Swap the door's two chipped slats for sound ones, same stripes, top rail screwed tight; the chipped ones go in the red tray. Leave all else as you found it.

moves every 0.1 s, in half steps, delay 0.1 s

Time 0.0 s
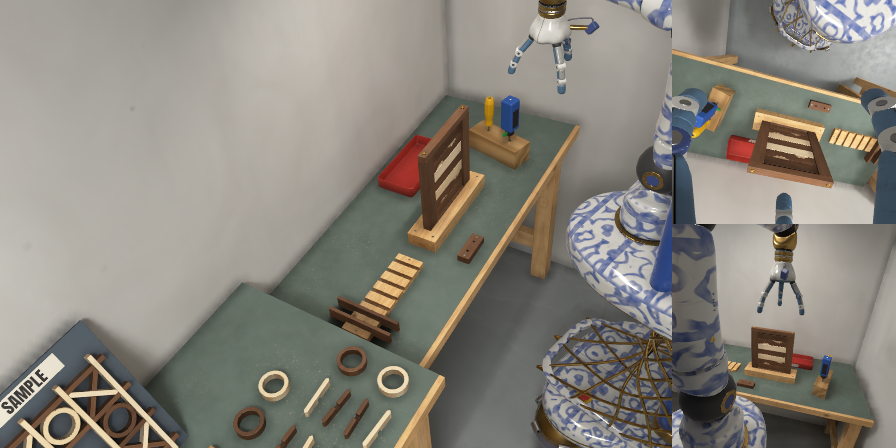C544 R591722592500600499424499435142t500418647i571541647m429541647e644672532

hold
B503501503
B510505511
B520509523
B530514533
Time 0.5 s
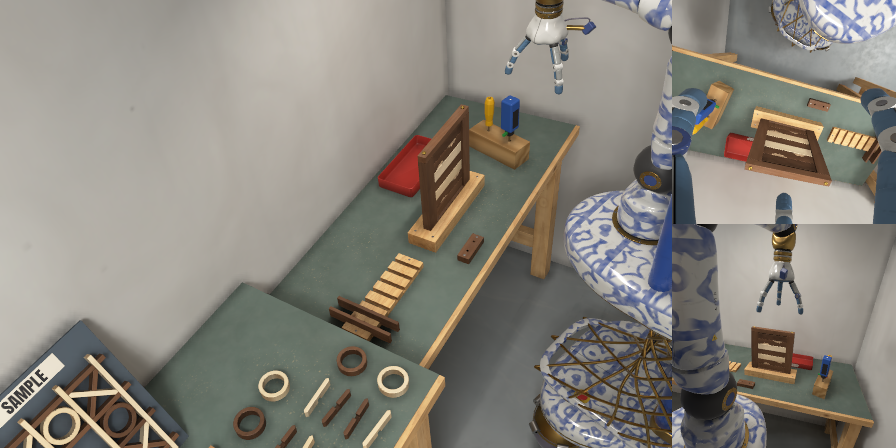C544 R585722592500600500426499433142t500418647i571541647m429541647e640672534

B537518542
B541520546
B542521548
B540520546
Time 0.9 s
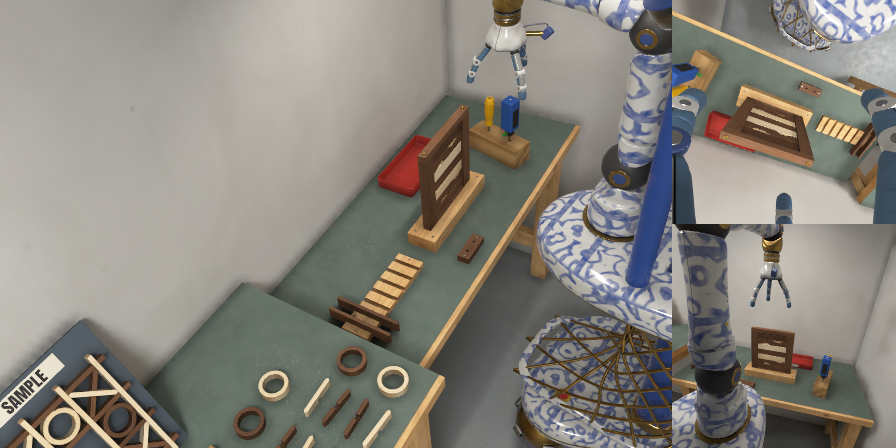C544 R559722590500600499435499424142t500418647i571541647m429541647e621672539

B537518543
B530514535
B522510524
B512505513
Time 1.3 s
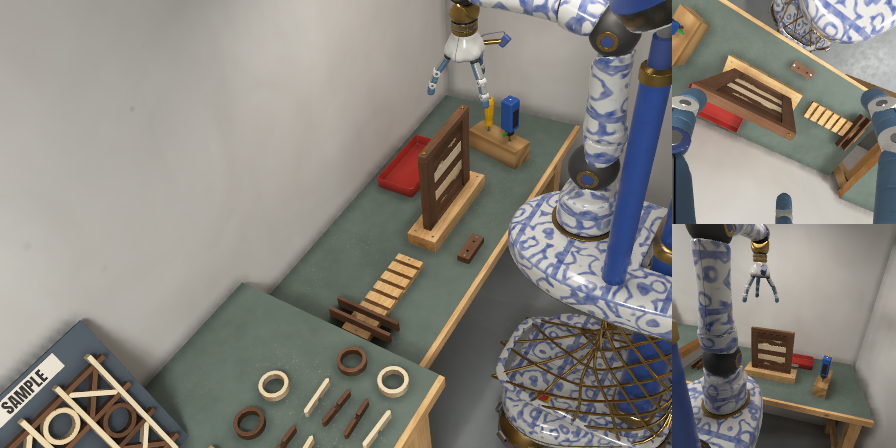C544 R539722586500600499444500417142t500418647i571541647m429541647e606672541

hold
hold
hold
hold
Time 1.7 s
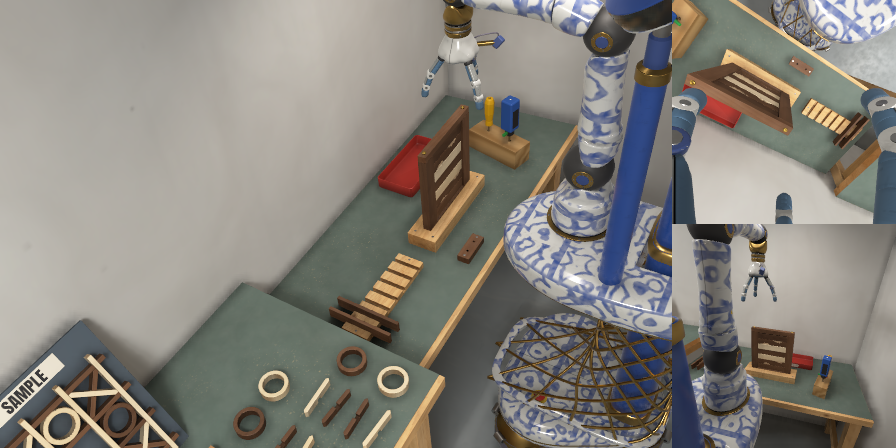C544 R538722585500600499444499417142t500418647i571541647m429541647e605672542

hold
hold
R505504507500510500500t500501500i499499500m501499500
R509510516500522500500t500502500i498499500m502499500
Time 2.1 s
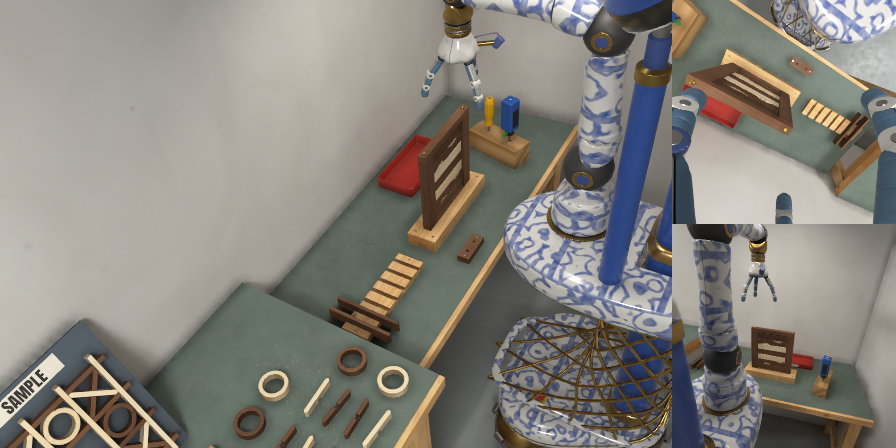C544 R539723586500600499440499420142t500419647i570540647m430540647e605672542

R514518524500534500500t500504501i495497502m505497502
R519524531500544500500t500502500i499499500m501499500
R523526536500552500500t500503501i496498501m504498501
R524526538500554500500t500509502i489494503m511494503
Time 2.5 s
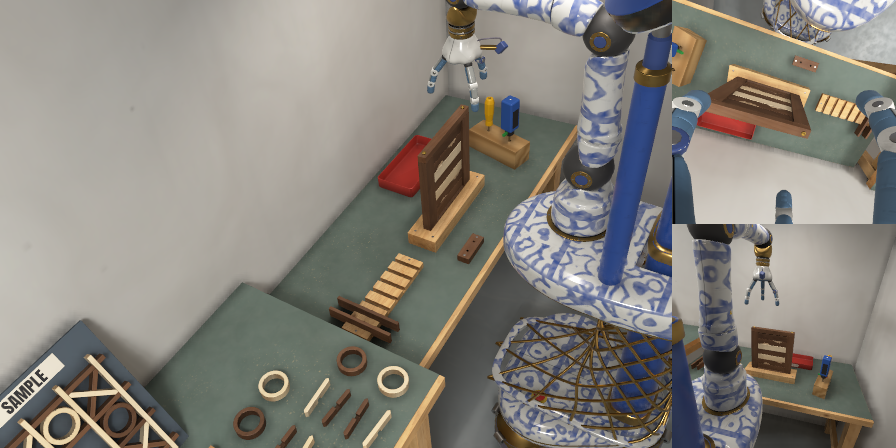C544 R542727592500600499421499439139t500422647i567539648m433539648e605672542

R524528538500554500500t500503499i498499499m502499499
R524528538502556499500t500505501i494497502m506497502
R524528538502556499500t500497498i505503497m495503497
R525528540500556500500t500501500i499500500m501500500
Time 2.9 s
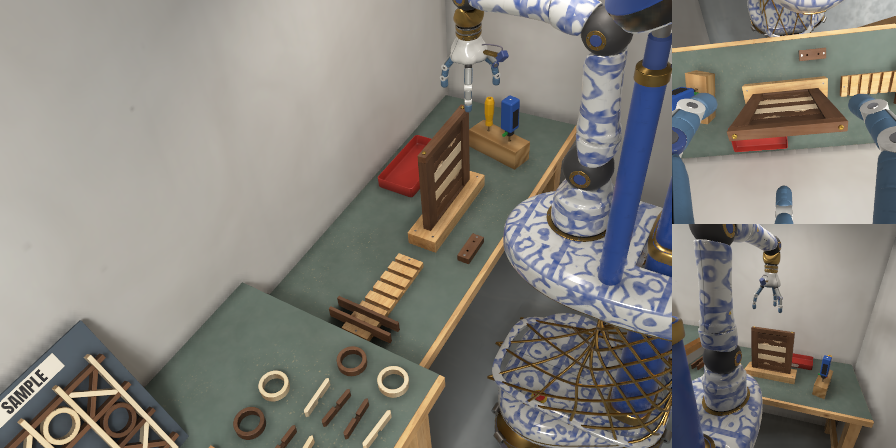C544 R547733600500600499403500476127t500427648i562536649m438536649e604672543

R524528538500554500500t500510502i487492502m513492502
R524526538502554499500t500504500i499500499m501500499
R524526538502554499500t500502499i500500498m500500498
R524528538501554502500t500501499i501500499m499500499
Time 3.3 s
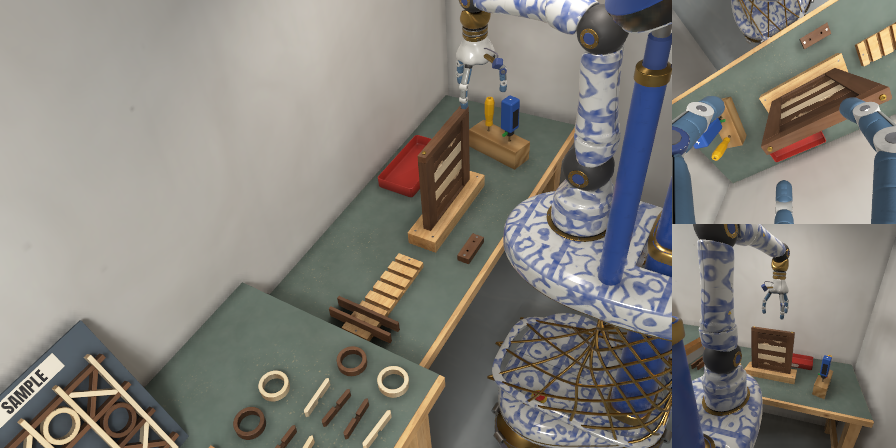C544 R553740609500600499402500521121t500431647i559534648m441534648e603672545

R524528538501554502500t500513500i485491501m515491501
R524526538502554499500t500502499i499499499m501499499
R522526539502554499500t500502500i498499500m502499500
R524528538500556500500t500505499i495497499m505497499
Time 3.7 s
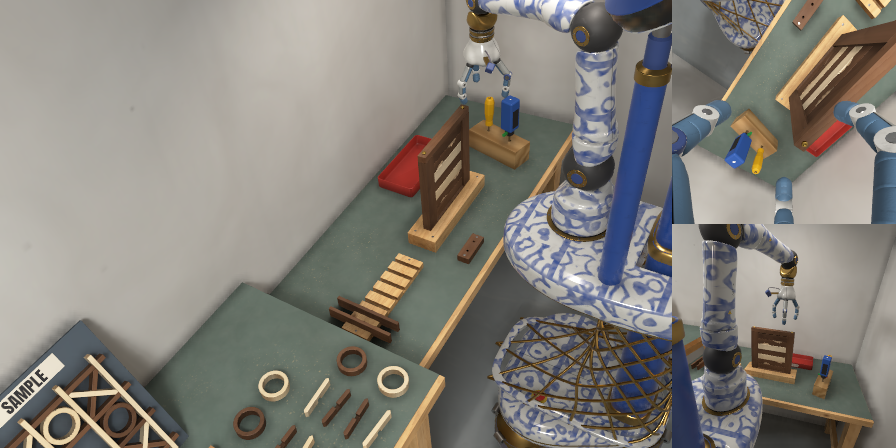C544 R557746617500600500418500557110t500436647i554531648m446531648e600672548

R524528538500556500500t500497500i502501499m498501499
R524528538500556500500t500502500i495497500m505497500
R524528538502554499500t500497500i504502499m496503499
R524528538502554499500t500501499m498501499
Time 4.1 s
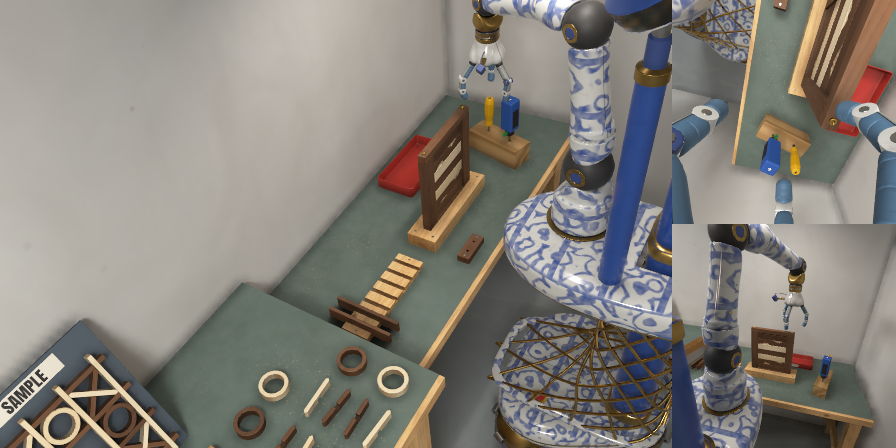C544 R562751624500600500443500582104t500438647i551529648m449529648e597673553

R524528538502554499500t500505499i497498499m503498499
R524528538500554500500t500503499i499500499m501499499
R524528538501556502500t500504500i497499500m503498500
R524528538503554501500t500508500i493496500m507496500
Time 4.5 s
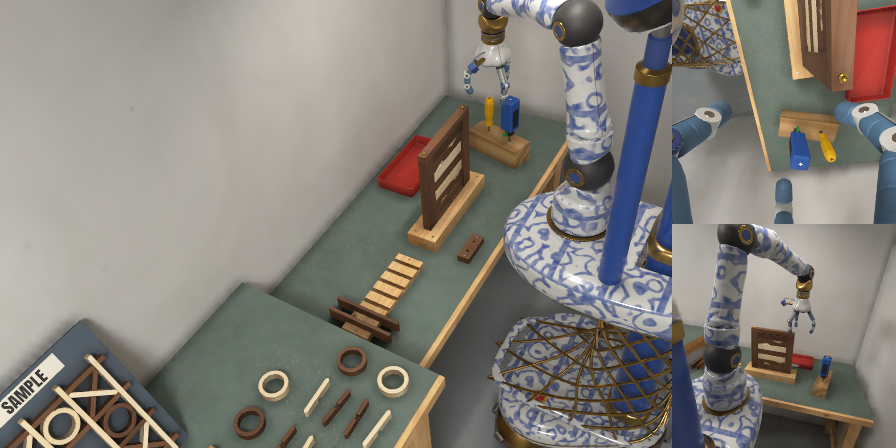C544 R567757632500600499480500598100t500441646i550529647m450529647e594674558

R524528538502554499500t500500501i498499500m502499500
R522528539500556500500t500503500i493496500m507496500
R525528540500556500500t500498500i501501500m499501500
R524528538502554499500t500501500i496498500m504498500
